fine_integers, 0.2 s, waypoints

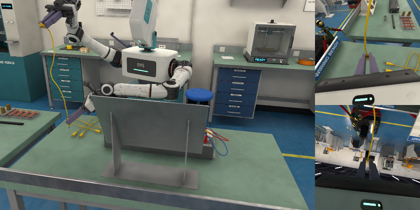R 646 -175 603, 90 23 -36, -26 97 -4, 12. L 627 -122 149, 43 -63 -64, -82 -57 1, 12. Base. Camera 1427 778 725, -82 -42 -39, -47 88 3
64635,-17529,60291,-2754,19249,1369,1239,62736,-12185,14876,22502,-11724,10425,1241,0,0,0

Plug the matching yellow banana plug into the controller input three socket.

61631,-25298,56305,-2783,19424,1379,0,65773,-4485,20125,22478,-11758,10360,47,-50,-1,-2
